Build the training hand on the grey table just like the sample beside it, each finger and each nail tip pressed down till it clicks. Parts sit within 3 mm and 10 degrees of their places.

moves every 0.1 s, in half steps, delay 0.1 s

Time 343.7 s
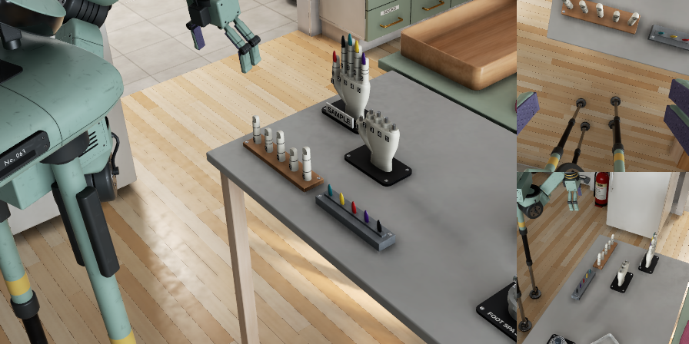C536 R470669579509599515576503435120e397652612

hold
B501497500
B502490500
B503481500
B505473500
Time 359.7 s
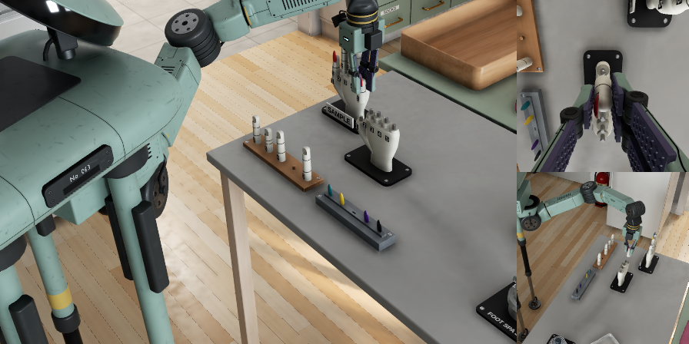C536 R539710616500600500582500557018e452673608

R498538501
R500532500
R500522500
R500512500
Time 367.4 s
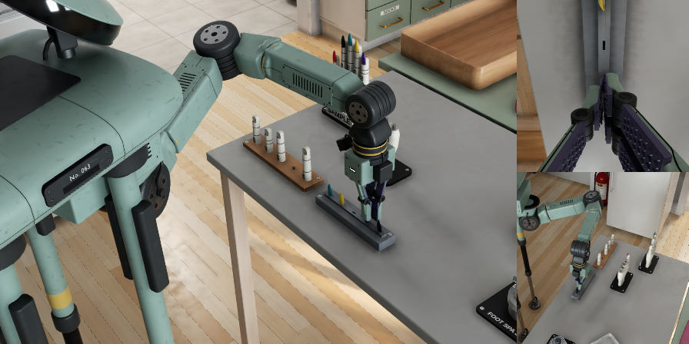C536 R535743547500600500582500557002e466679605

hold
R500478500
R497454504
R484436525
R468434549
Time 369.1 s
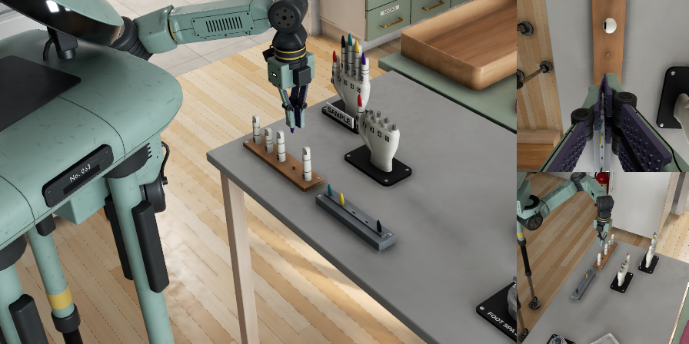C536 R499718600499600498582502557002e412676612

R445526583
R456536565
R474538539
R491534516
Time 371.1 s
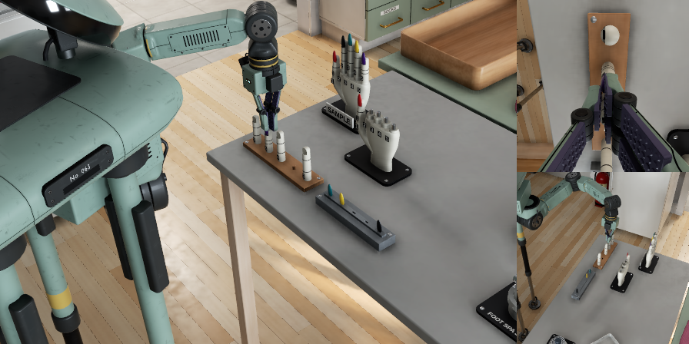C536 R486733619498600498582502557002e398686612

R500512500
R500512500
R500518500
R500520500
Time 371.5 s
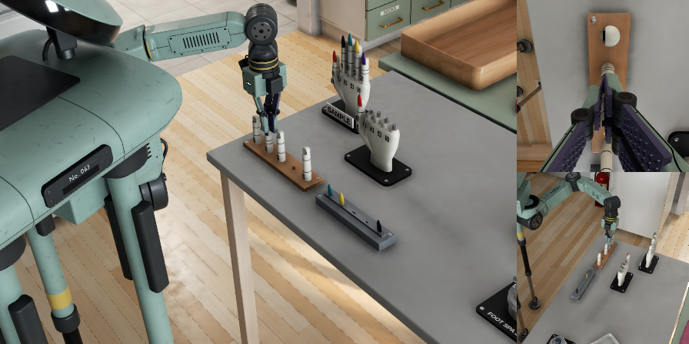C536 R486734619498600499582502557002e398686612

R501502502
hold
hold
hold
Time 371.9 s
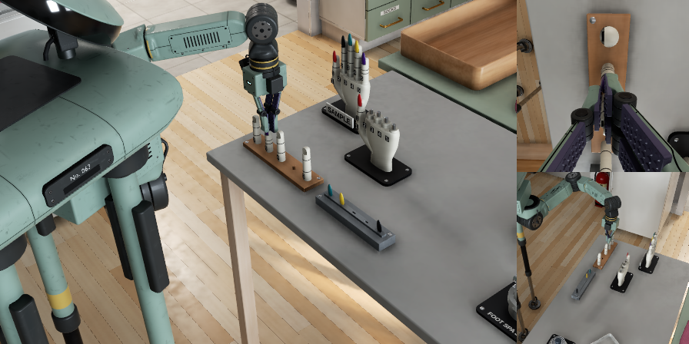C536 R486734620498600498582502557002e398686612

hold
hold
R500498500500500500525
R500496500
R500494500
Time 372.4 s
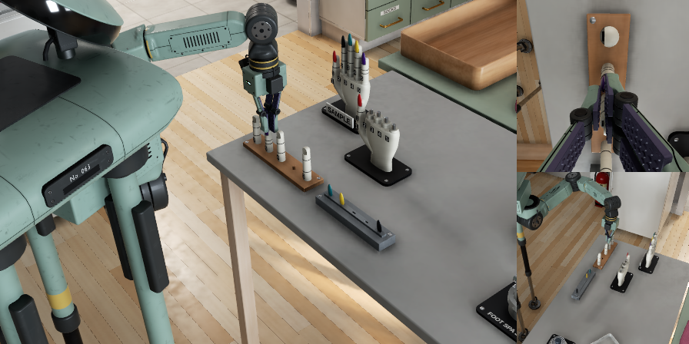C536 R486734620498600499582502557007e398686612

hold
hold
hold
hold
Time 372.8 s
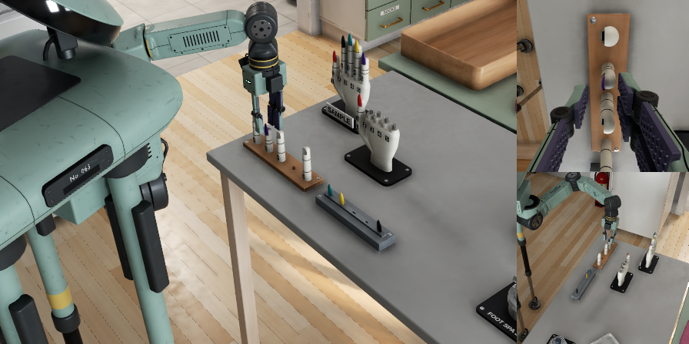C536 R486734620498600499582502557031e398686612

hold
R499506507
R499514514502500499500
R500526512503500496500
R500532504503500496495
R501530502
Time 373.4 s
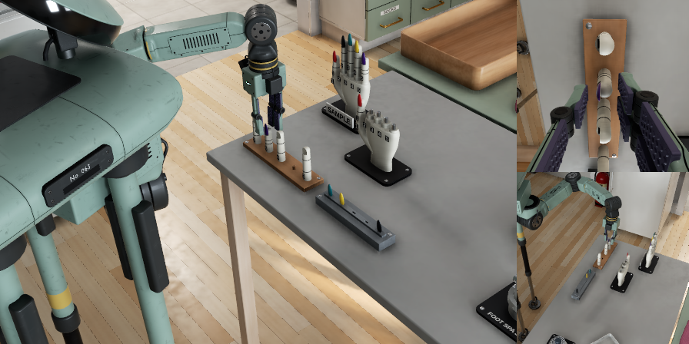C536 R486737622499600500582501557031e397687612

R500524500
R500516500
R500508500
hold
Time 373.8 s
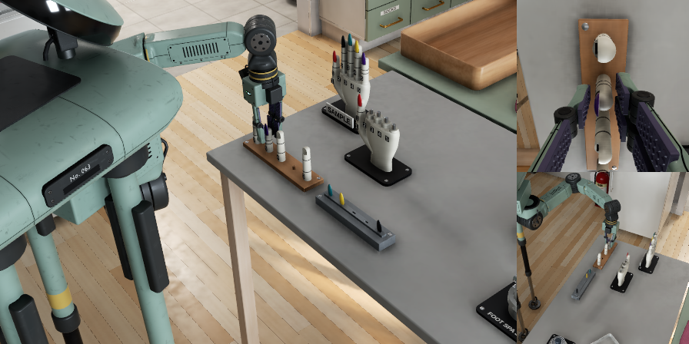C536 R486742622500600500582500557026e397690612

hold
R500500500500500500482
hold
hold
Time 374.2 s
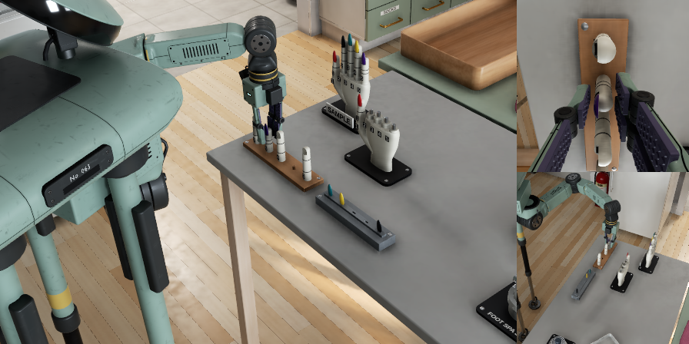C536 R486742622500600500582500557024e397690612

hold
hold
hold
hold
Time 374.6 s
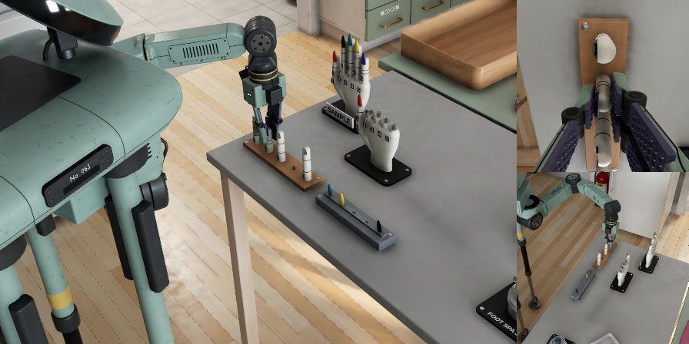C536 R486742622500600500582500557015e397690612

hold
R500478500
R502452499
R507424496
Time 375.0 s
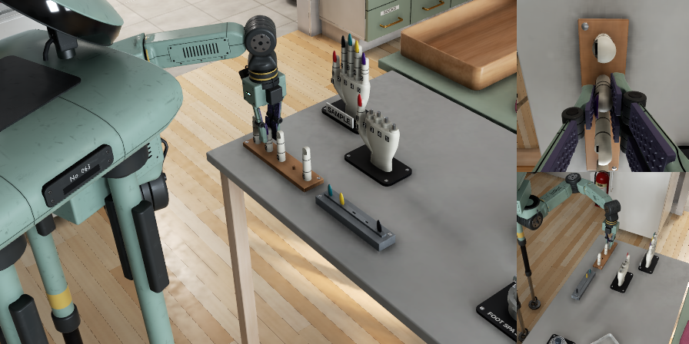C536 R486741622500600500582500557015e397689612

R517410493
R534404486e543452499
R550406479e560454501
R567416473
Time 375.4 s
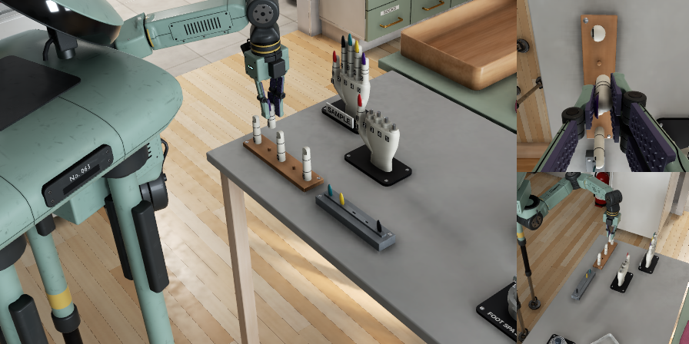C536 R490722620500600500582500557015e402680611

R579428469
R590440465
R595452462
R599464460
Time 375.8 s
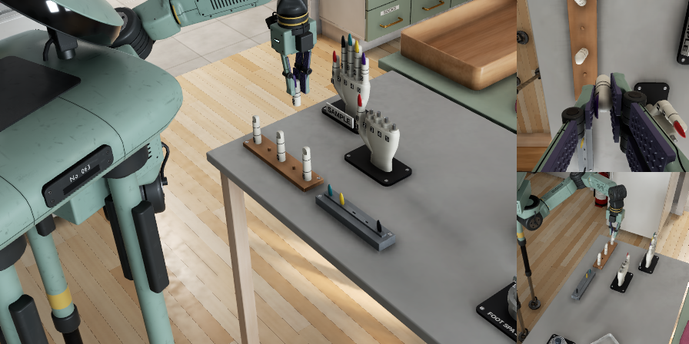C536 R506706614500600500582500557015e419670611

R601474459
R602484458
R605492459e602498478
R605502459e605506475
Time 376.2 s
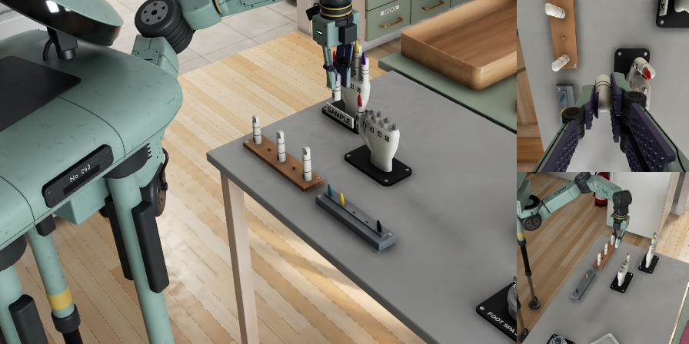C536 R527700605499600500582501557015e441665607

R603514460
R588530465
R571542472
R540544485
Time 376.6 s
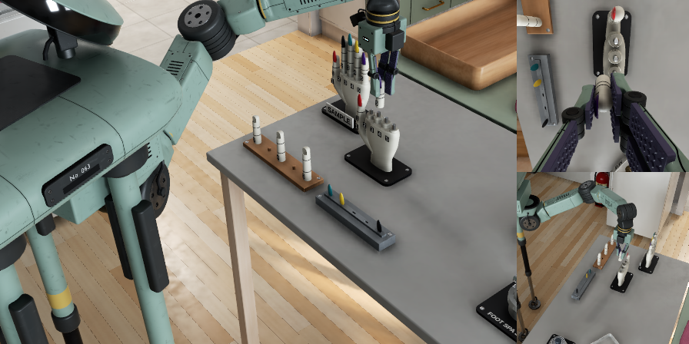C536 R546701597499600500582501557015e462666601

R514538497
R501524502499500498500
hold
hold
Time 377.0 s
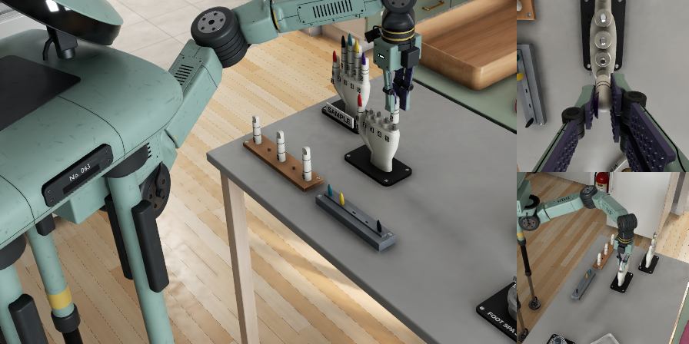C536 R554710594500600500582500557015e466670600

hold
R498502501
R498506501
R500508500
R500510500
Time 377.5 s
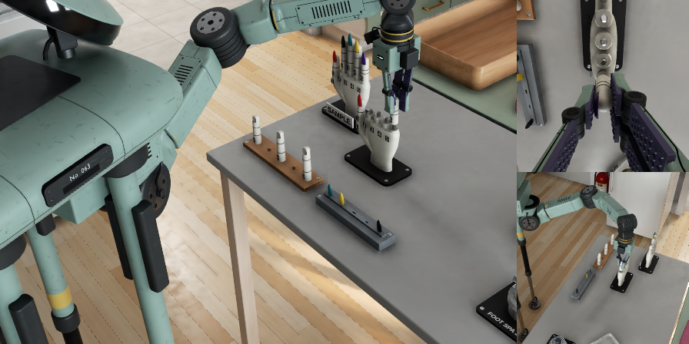C536 R554711594500600500582500557015e466670601

R500512500
R500512500
R500512500
R500512500
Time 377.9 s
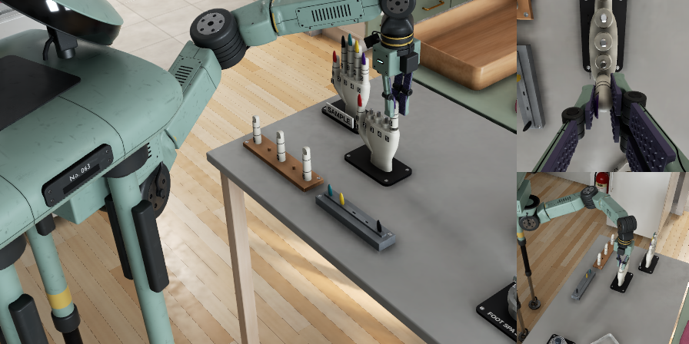C536 R554713594500600500582500557015e466671601

R500512500
R500512500
R500516500
R501522502
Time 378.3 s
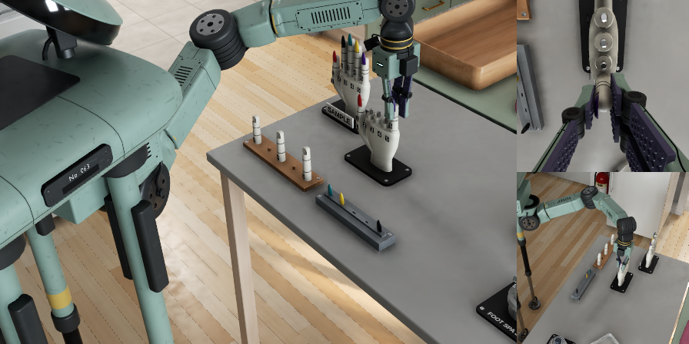C536 R554714594501600500582499557015e465672602

R501526502
R500530500
R500534500
R501502502
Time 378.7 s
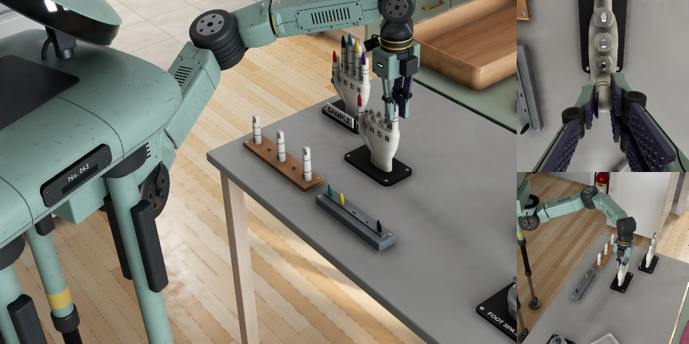C536 R554714594501600501582499557015e465672602

hold
hold
hold
hold
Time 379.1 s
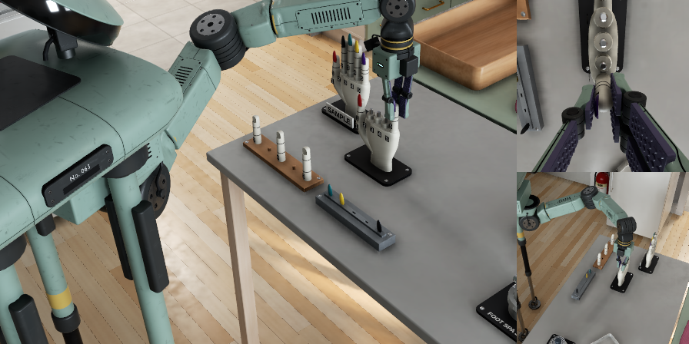C536 R554714594501600500582499557015e465672602

hold
R500500500
R500498500
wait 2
R500500500498500501511
hold
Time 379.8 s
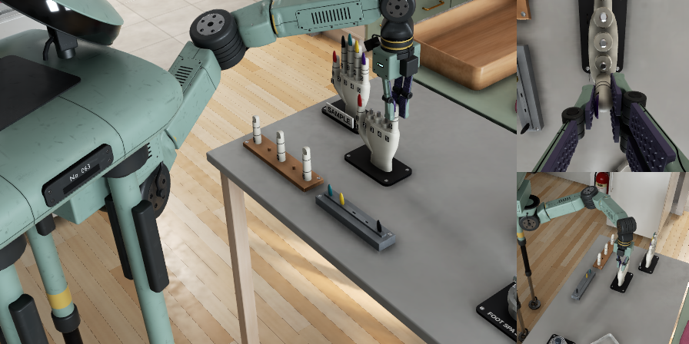C536 R554714594500600500582499557015e465672602

hold
R500502500
hold
hold
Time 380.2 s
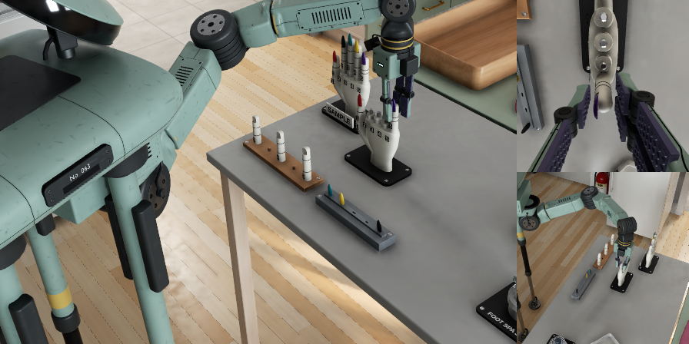C536 R554714595500600500582500557026e466672602

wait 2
R500482500
R500464500
R499448498
R499442498501500497500
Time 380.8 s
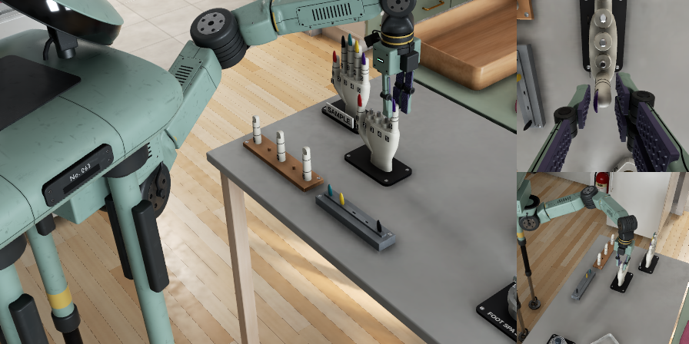C536 R554711595500600500582500557026e466670601

R493438492505500488500
R484446484511500478500
R466476464513500470500e421494534
R451510444515500465489e406522549
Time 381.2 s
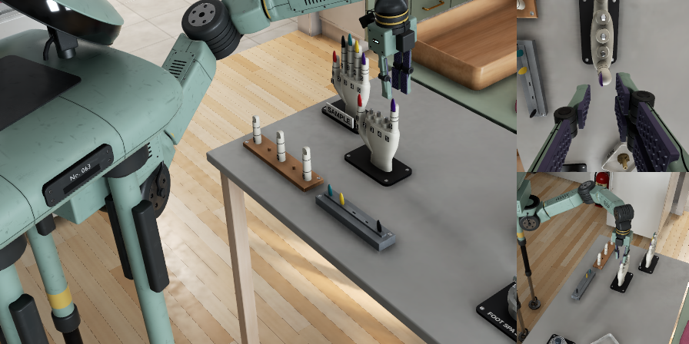C536 R552699593509600504582491557026e461664600

R444536439514500463500e409548554
R447546440511500466500e426558545
R450554441506500478500e448546531
R450560445502500495500e472528515
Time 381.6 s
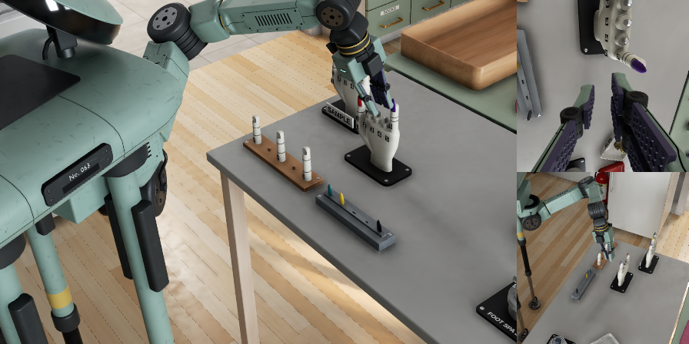C536 R541704581534593514576464555015e443671610

R452566449493502515500
R453572451487502530500
R456574453484500538500
R461574458484500538500e536506494
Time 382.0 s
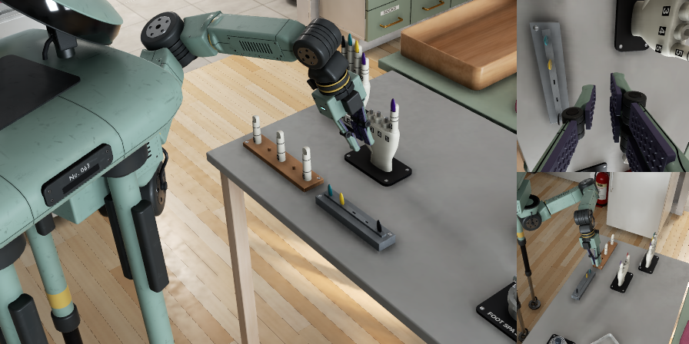C536 R531717569528595511578470555015e440676612

R472570470485500535500e534508495
R481564483487500530500e535518497
R492546493492500518500e523522501
R496532497
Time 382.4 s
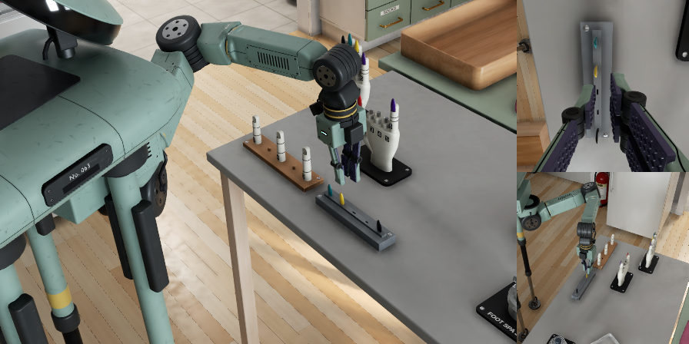C536 R525732563503600501582496557015e447679612

R499516498
hold
hold
hold
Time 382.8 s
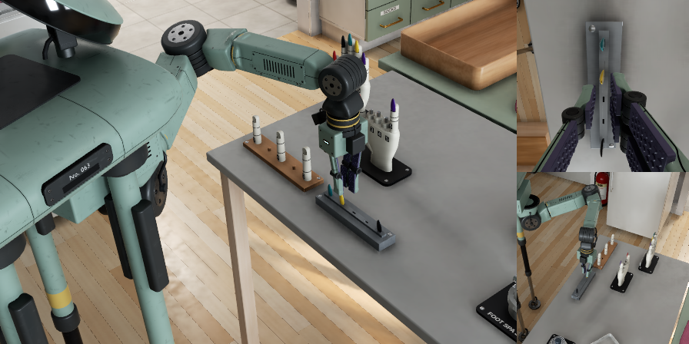C536 R524737562500600500582500557015e449681612

R501514502
R501528502
R500530500
R500522500
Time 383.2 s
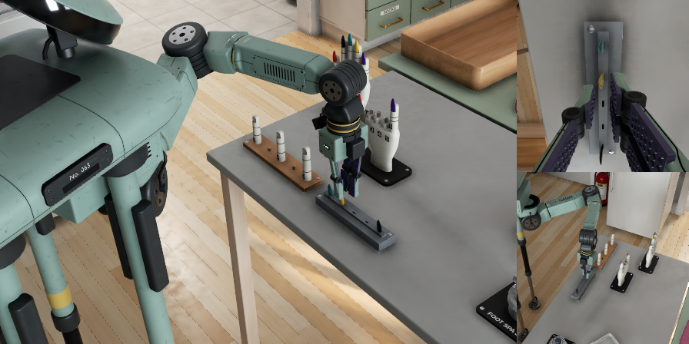C536 R524740562500600500582500557015e449682612

R500512500
hold
hold
R500500500500500500485
hold
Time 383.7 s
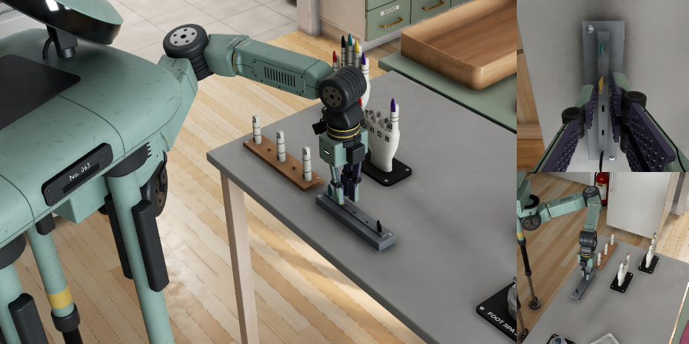C536 R524743562500600500582500557015e449683613

hold
hold
hold
hold
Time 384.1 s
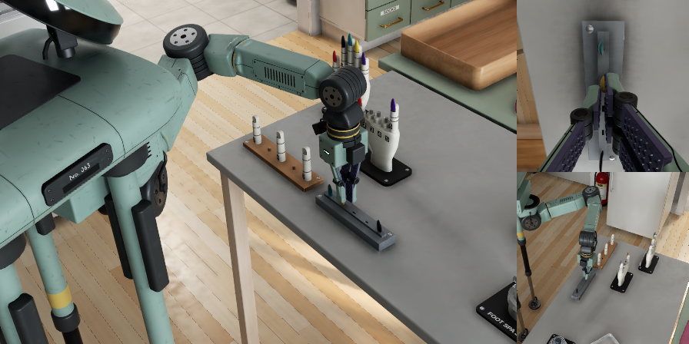C536 R524743562500600500582500557003e449683613

hold
hold
hold
hold
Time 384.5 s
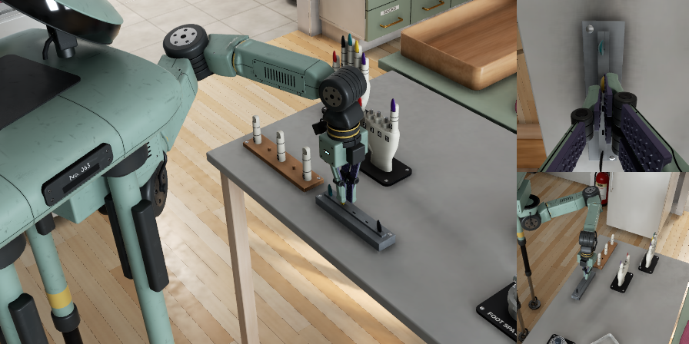C536 R524743562500600500582500557002e449683613

R500478500
R497456504
R489436517
R478426535
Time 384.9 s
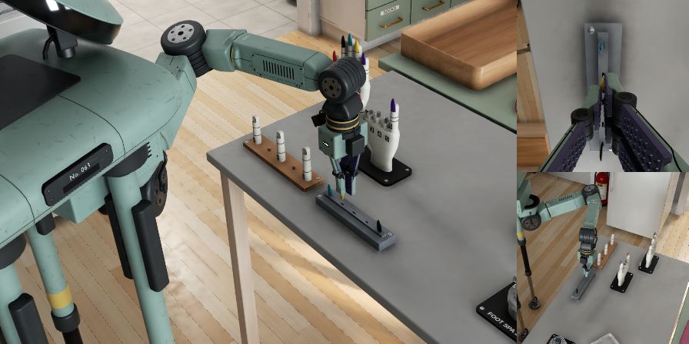C536 R524737563500600500582500557002e448681612

R464426556e446482505
R453438569499500503500e436492508
R447452579e430500509
R446462584499500503500
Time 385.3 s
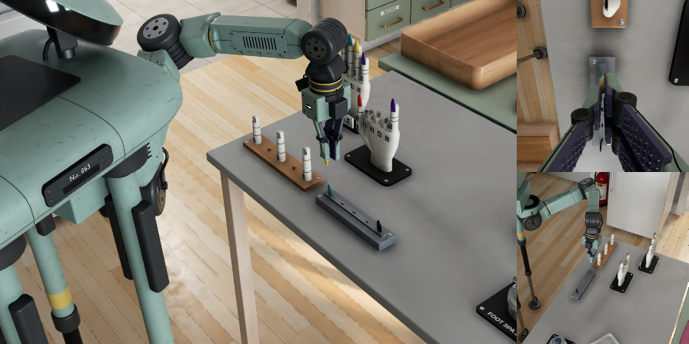C536 R516722575500600499582500557002e437677613

R445472587e421486497
R440480590e415476490
R439488588499500503500
R442500586
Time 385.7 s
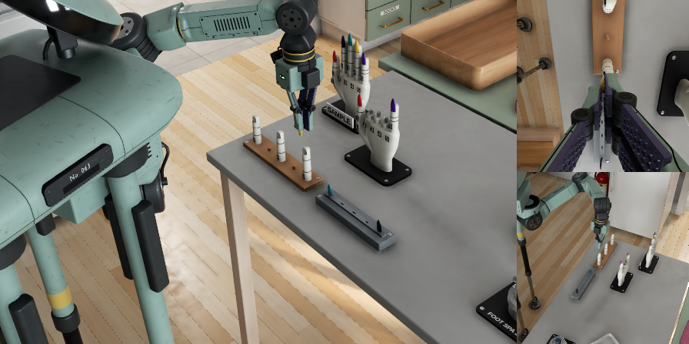C536 R503716594499600499582501557002e419675613

R451518577501500502500
R460530561
R478534535
R492532514
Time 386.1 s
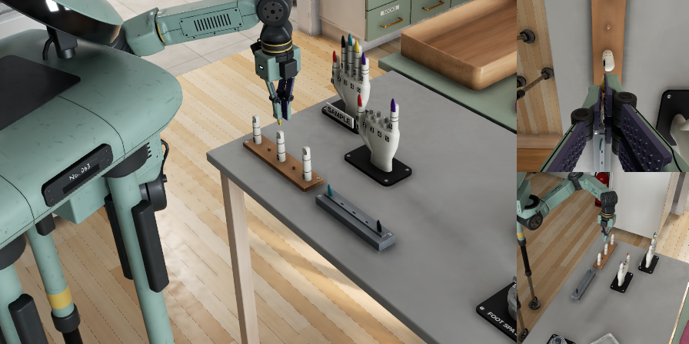C536 R494719608499600498582502557002e407679613

R501518502
R502506499
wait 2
R499502498
R497506499
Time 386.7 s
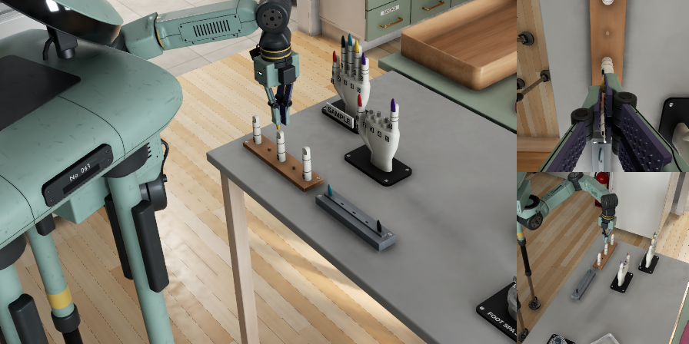C536 R493724610498600499582502557002e406681613

R498510501
R500512500
R500512500
R500510500
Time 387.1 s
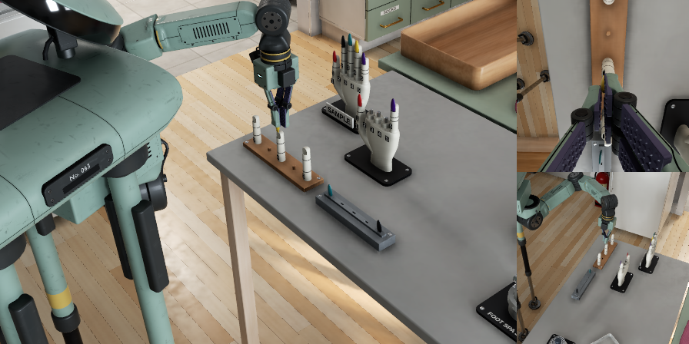C536 R493725610498600499582502557002e405682613

R500510500
R500512500
R500512500
R500512500
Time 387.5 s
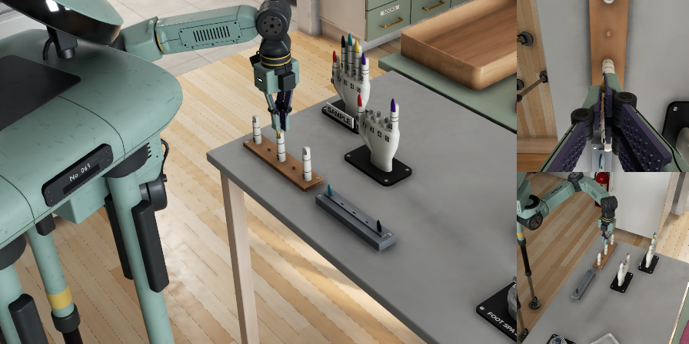C536 R493727610498600499582502557002e405683613

R500512500
R500512500
R500512500
R500512500
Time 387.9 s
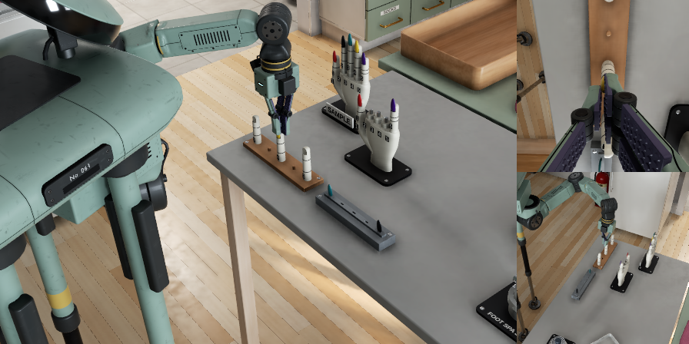C536 R493730610498600499582502557002e405684613

R500516500
R500520500
R501502502
hold
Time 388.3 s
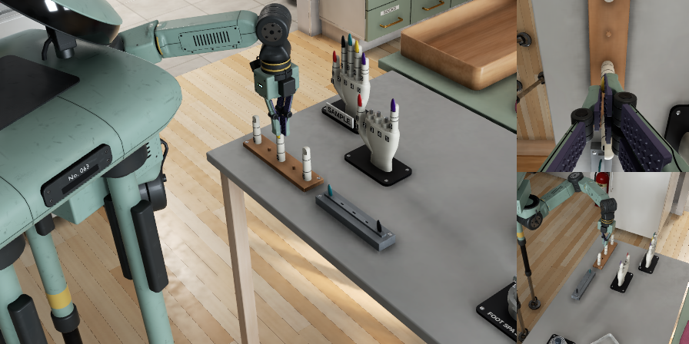C536 R493730610498600500582501557002e405684613

hold
hold
hold
hold
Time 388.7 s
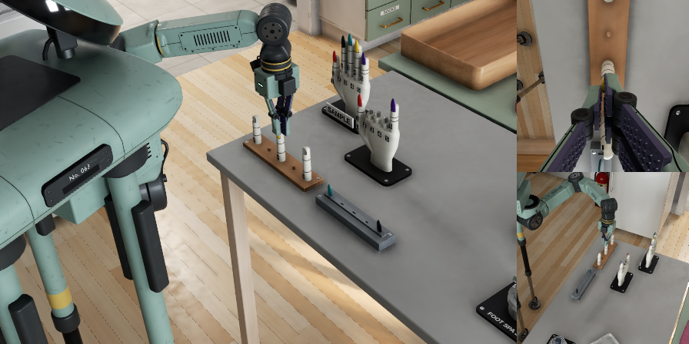C536 R493730610498600499582502557002e405684613

R499498498500500500525
R499496498
R500496500
hold
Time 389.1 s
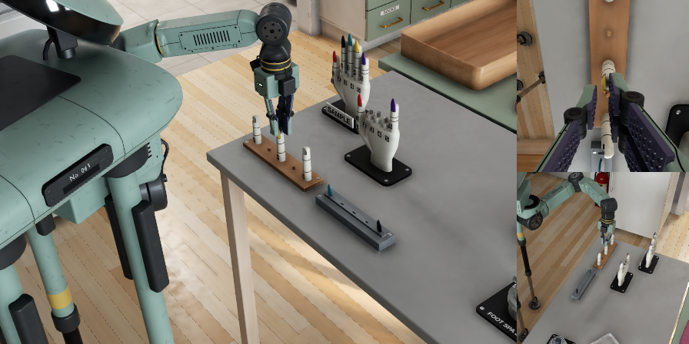C536 R493730610498600499582502557013e405684613

hold
hold
hold
hold
R500504509500488500500
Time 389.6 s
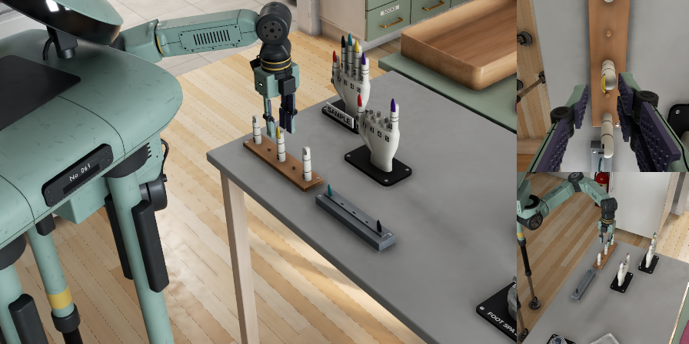C536 R493730610498600499582502557031e405683613

R501512515502474499500
R500524513503468496500
R501532506503470496495
R498532501502482499500
